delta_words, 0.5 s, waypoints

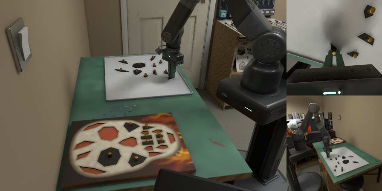R 145 547 1137, 0 100 0, -58 0 82, 10. Base. Camera 571, 0 51 86, 100 0 0

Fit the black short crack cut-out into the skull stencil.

R left 15 up 38 near 24 ccw 7 close 10 B500500500
